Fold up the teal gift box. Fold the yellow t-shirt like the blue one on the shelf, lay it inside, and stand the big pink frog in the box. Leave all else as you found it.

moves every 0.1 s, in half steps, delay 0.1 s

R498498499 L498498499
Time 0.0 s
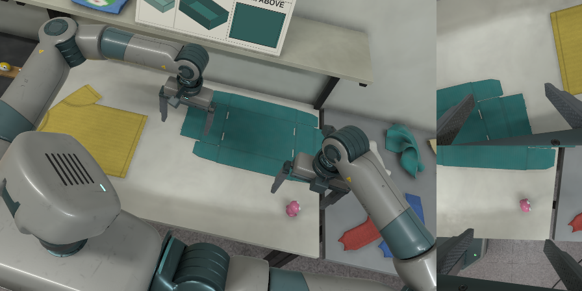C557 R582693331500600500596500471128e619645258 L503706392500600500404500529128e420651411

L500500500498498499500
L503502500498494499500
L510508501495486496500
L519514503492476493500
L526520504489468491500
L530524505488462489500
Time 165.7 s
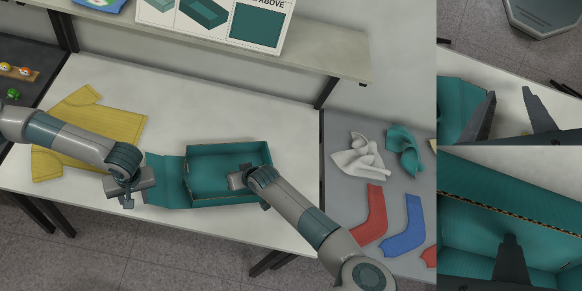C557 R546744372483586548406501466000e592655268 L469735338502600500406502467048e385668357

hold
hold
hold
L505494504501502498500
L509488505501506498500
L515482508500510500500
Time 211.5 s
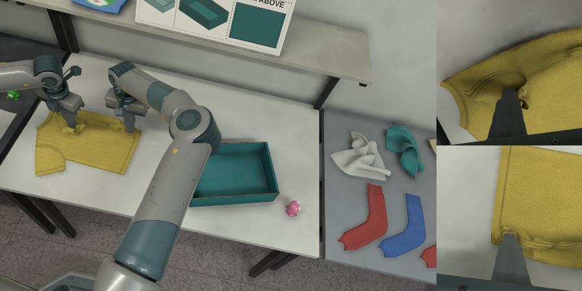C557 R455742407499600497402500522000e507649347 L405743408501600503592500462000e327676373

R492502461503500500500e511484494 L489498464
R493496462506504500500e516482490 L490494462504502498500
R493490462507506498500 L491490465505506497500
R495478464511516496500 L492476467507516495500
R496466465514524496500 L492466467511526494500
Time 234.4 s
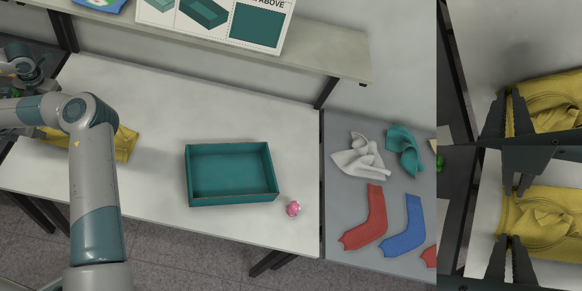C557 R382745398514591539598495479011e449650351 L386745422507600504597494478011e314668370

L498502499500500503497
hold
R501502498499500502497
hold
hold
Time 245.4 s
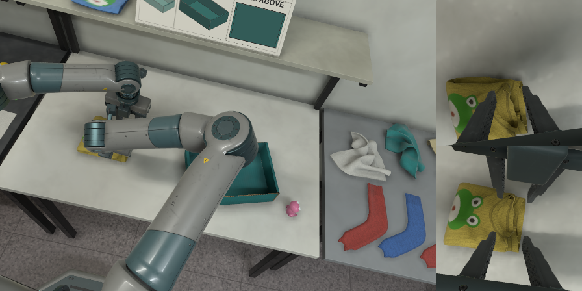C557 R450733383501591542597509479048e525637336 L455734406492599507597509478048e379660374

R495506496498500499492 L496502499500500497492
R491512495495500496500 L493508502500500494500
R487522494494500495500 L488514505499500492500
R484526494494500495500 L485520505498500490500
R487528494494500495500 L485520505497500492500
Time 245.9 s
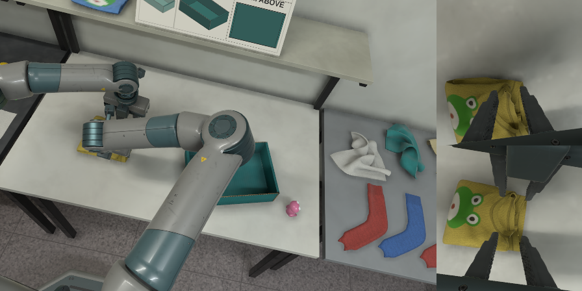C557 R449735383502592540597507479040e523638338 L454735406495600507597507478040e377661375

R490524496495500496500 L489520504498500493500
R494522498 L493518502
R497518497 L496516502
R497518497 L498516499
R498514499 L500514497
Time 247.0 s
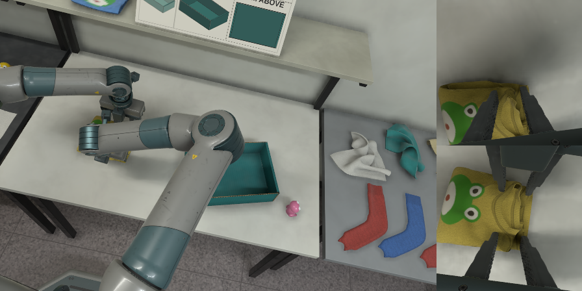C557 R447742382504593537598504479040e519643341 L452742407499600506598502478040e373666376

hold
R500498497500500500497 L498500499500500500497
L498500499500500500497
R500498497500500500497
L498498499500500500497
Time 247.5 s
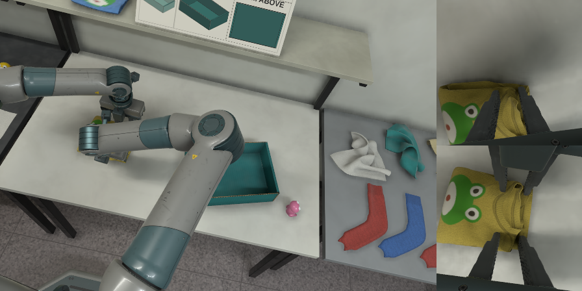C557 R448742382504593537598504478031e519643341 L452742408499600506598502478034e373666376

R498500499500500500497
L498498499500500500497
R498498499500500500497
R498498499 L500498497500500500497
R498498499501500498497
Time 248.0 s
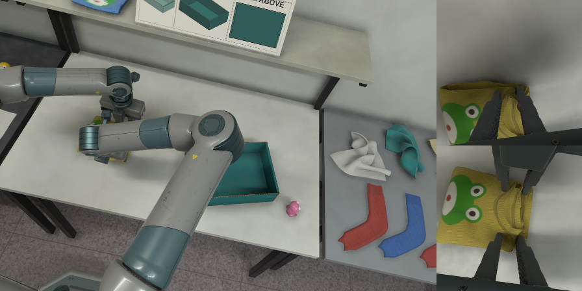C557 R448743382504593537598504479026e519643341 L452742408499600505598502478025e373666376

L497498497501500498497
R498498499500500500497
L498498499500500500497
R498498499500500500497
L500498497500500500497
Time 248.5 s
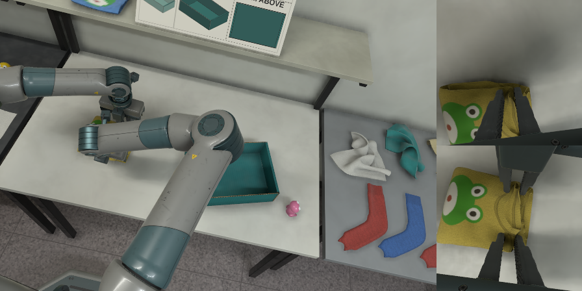C557 R447742382504593537598504479017e519643341 L452742408499600506598502478019e372666376

R500498497500500500497
L498498499500500500497
R500498497500500500497
L498498499500500500497
R498498499500500500497
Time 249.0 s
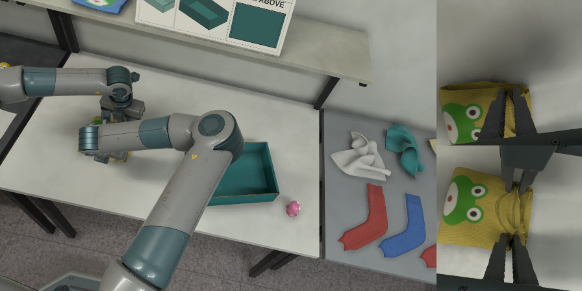C557 R447742382504593537598504479011e519643341 L452742408499600505598502478011e373666376

R498498499 L498498499501500498497
R498498499500500500497
L500498497500500500497
hold
hold
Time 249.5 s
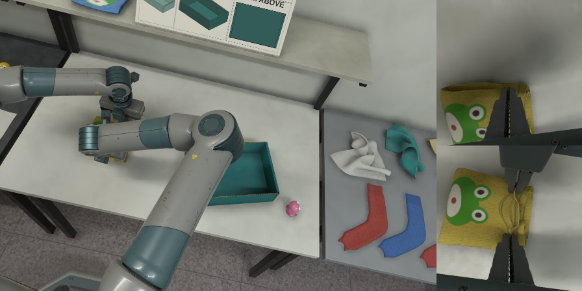C557 R447742382504593537598504479003e519643341 L452742408499600506598502478003e373666376

L498498499
R498500499500500500507
L498498499500500500507
R498496499 L500496497
R500492497 L500492497
R501488498 L501490498
R503488497 L501488498
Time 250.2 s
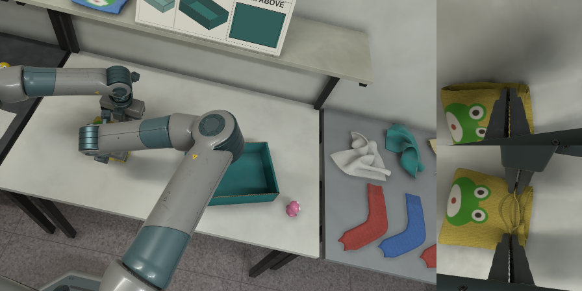C557 R448742382504593537598504479004e519643341 L452742407499600505598502478003e373666376

R504488498 L503490497
R504490498 L503490497
R505492497 L505492497
R505494497 L508492497
R510494495 L510494495
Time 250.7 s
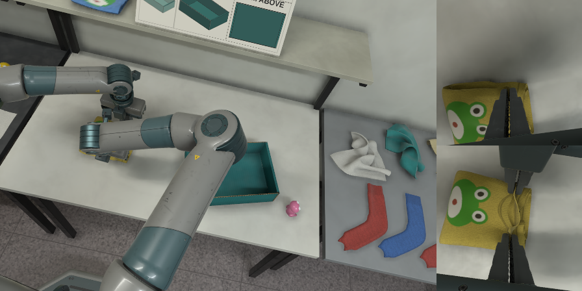C557 R449740382504593537598504479004e520642340 L453740407499600505598502478003e374665376

R511494496 L511496496
R514496496 L511496496
R513496498e504496495 L513496498
R510500498 L511498496
R507500498 L508502497
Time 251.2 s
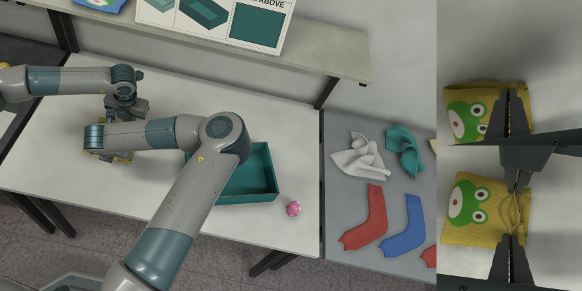C557 R451740382504593537598504479004e523641339 L456739407499600505598502478003e376665375

R507504498 L505504497
R507506498 L504506498
R505508497 L504508498
R504508498 L504508498
R501506498 L501506498
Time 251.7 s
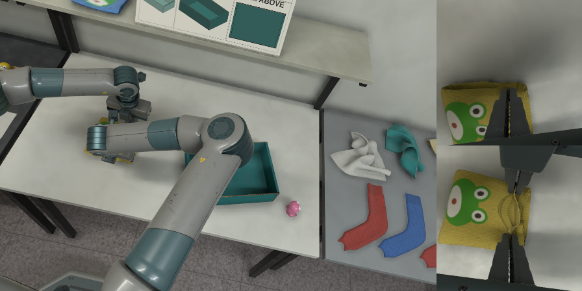C557 R453741382504593537598504479004e524641338 L458741407499600505598502478003e378665375

hold
hold
hold
R500498497500500500540 L500498497500500500540
R500498497500500500540 L500498497500500500540
R498498499500500500540 L500498497500500500535
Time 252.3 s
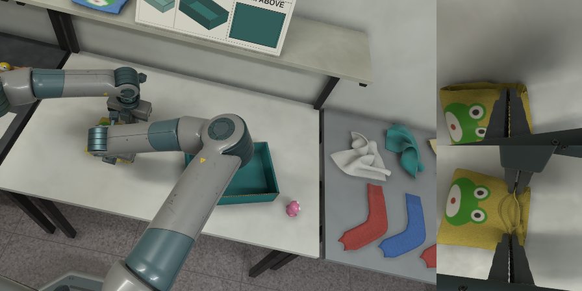C557 R453742382504593537598504479005e524642338 L458741407499600505598502478011e379666375

R498498499501500498510 L498498499
R498498499500500500500
R498500499500500503500 L498498499502500504500
R500500500501500508500 L498500496504500511500
R500500500501500514500 L502502494505500518500
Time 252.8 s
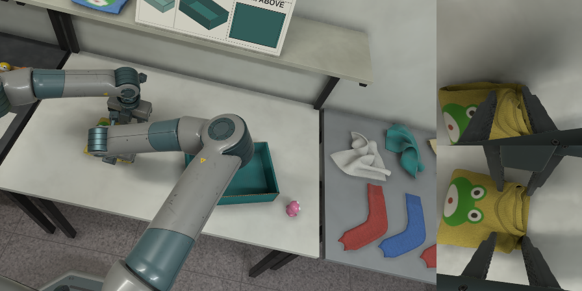C557 R453742382504593537598504479046e524642338 L458742407498600505598503478046e379666374

R502500501501500520500 L502502494506500524500
R502502501502500523500 L501504493506500524500
R502502501500500521500 L500504494504500522500
R499502502501498517500 L498506496504500517500
R499502502501498511500 L498504496
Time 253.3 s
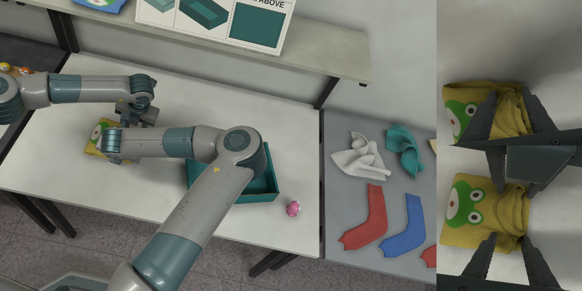C557 R454742382492592538596517478046e533646333 L459743406483598509596518479046e390665371

R497506500 L497506497
R498506499500500503500 L496506499
R498506499 L498508499
R498504499 L498506499
hold
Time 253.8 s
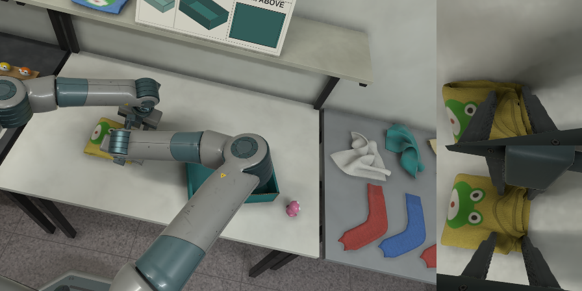C557 R454744383487592538595523479046e536649331 L459744406479597510595522479046e393665370

hold
R498504499500500500497 L498504499500500500497
hold
L498504499500500500497
R498502499500500500497 L497504497500500500497
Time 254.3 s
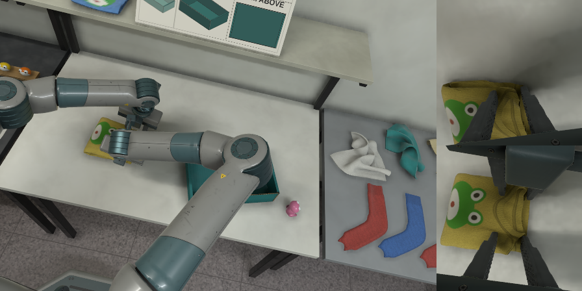C557 R454744383487591538595523479042e536649331 L459744406479597510595522479042e394666370

L496504499500500500497
R496502499500500500497
L496502499502500501497
R496502499500500500497
L497502497502500501497
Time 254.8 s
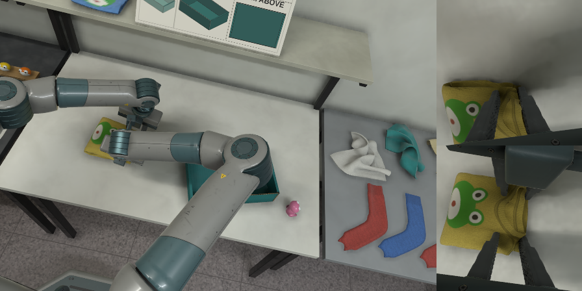C557 R454744383487591538595523479037e536649331 L459744406479597510595522479034e393666370

R498500499500500500497
L497502497500500500497
R498500499500500500497
L497502497500500500497
R498500499500500500497
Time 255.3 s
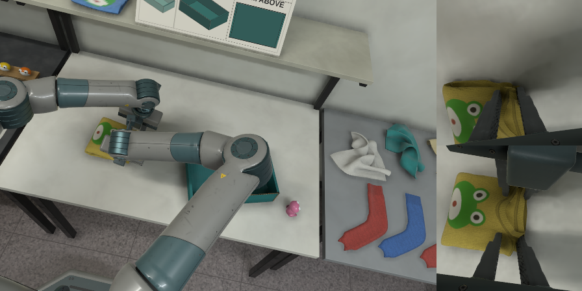C557 R454744383487591538595523479028e536649331 L459745406479597510595523479029e394666370

L498502499500500500497
R498500499500500500497
L498500499500500500497
R497498500500500500497
L497500497500500500497
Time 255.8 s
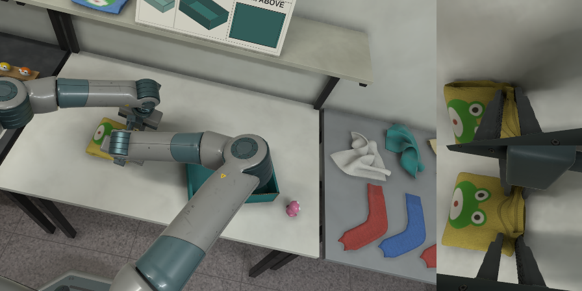C557 R454744383487591538595523479022e536649331 L459745406479597510595523479021e394666370

R498498499500500500497
L497500497498500499497
R498500499500500500497
L500500497498500499497
R498500499500500500497
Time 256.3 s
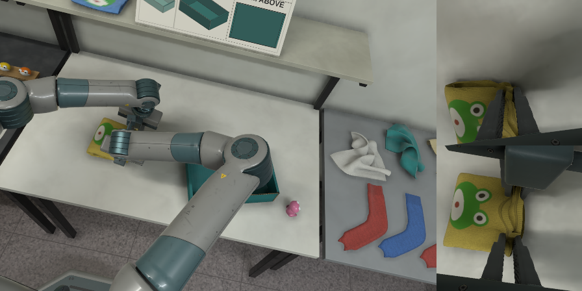C557 R454744383486591538595523479015e537649331 L458745406479597510595523479017e394666370

L500502497500500500497
R498500499500500500497
L498502496501500498497
R498500499498500499497
L498500499501500498497
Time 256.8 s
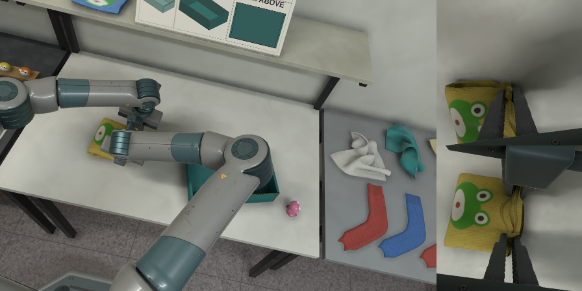C557 R454744383486591538595523479011e537649331 L459745406478597510595523479015e394666370

hold
L498502499498500499497
hold
hold
hold
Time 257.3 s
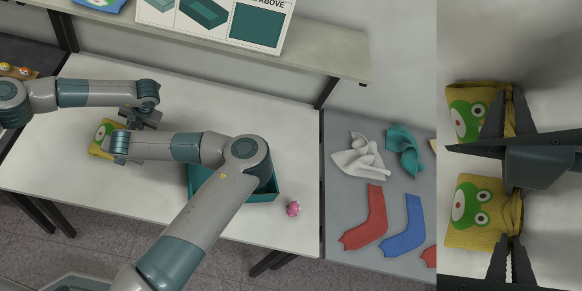C557 R454744383486592538595523479008e536649331 L459745406479597510595523479014e394666370

L500502497500500500500
hold
hold
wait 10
R497492497 L497494497
R496486499 L497488497
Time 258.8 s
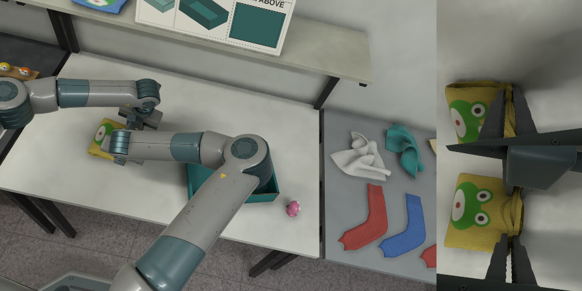C557 R454744383486592538595523479008e536649331 L459745406478597510595523479014e394666370

R496480499 L497480497500500497497
R496476499 L497476497500500500497
R496474499 L496474499500500500497
R496472499500500500497e496478499 L496474499
R496476499 L496474499501500498497
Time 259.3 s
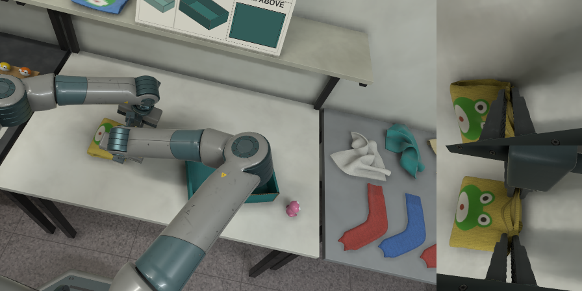C557 R453740383487592538595523479008e536646331 L458741406479597510595523479011e393664370

R496478499 L496478499
L496484499
R498492499
hold
hold
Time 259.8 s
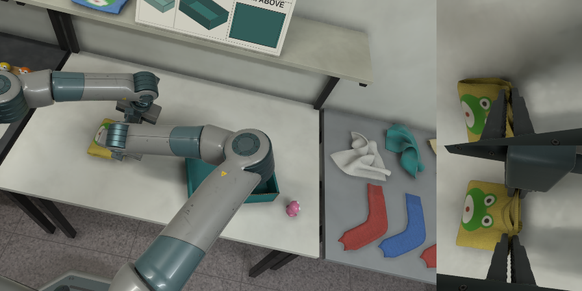C557 R453737383486592537595523479006e536643330 L458737406479597510595523479010e392661370

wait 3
R494488498 L494488498
R489480498501500498500 L489480498498500499500
R481470497 L481468497
R479466497500500497500 L479464497
R477460496500498497500 L476462497500498497500
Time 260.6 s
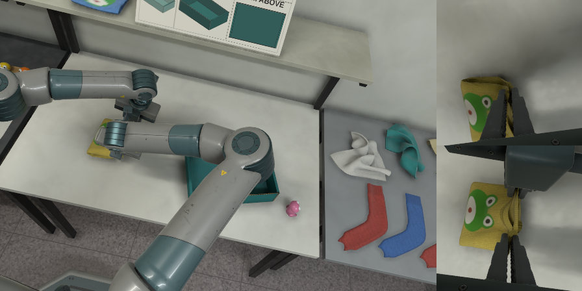C557 R452734383487592538595522479006e535641331 L457735406480597510595522479010e390660371

R477458496498498496500 L474460496498498496500
R474458496 L471458496498498496500
R470456498498498496500 L469454496498496496500
R466456497498496496500 L464454495498496496500
R464454495500494494500 L459454496498494496500
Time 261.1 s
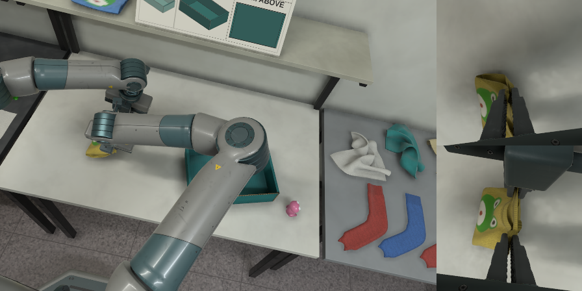C557 R447726382489592537596520480006e531635332 L452727405482598509596520480010e383655373

R460454494498492493500e460462513 L453454496497494495500
R460454494497492495500e458460511 L453454496497492495500
R460452494497490495500 L454452495495490493500
R464450493497490495500 L457450494497488495500
R470448492497488495500 L460448491497486495500
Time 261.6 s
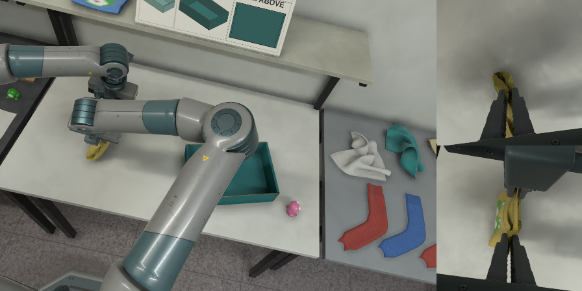C557 R439716382490593535598516485006e523627334 L443717405486599507598515485010e371650375

R474444490497486495500 L463444491497486497500
R477442490498484496500 L464444493497486497500
R479442490498484496500 L467442492497484497500e469466496
R484442491500484497500 L470442492497484497500
R487444491497484497500 L474442490497484497500
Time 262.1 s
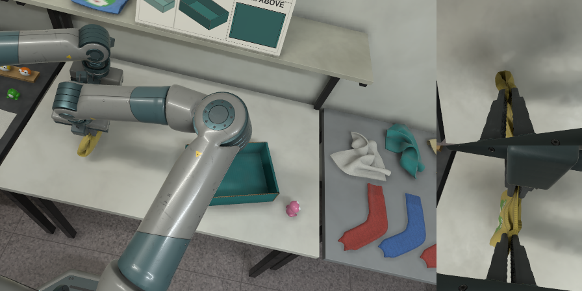C557 R434705380490594532599512495006e518620334 L435706404488599503599512495010e361643376

R489444491498486499500 L479444490497486497500
R492446491497488497500 L482446490498488499500
R494448492498488499500 L485448490498488499500
R495452493500490497500e496478489 L484450491498490499500e491466492
R497454492500490497500 L488454492498490499500e492456488
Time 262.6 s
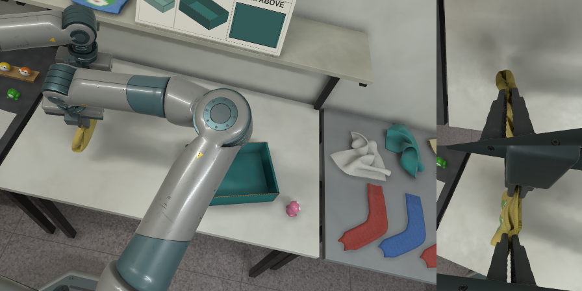C557 R431693379489595529599510505006e518615331 L430694402490599501599510505010e357637375

R497456492498492499500 L490456494498492499500e495458488
R497460492498492499507 L491460492498492499500
R500466494498494499500 L492466493498494499500
R500478497 L495478496
R500488497500498500500 L498488496500498500500
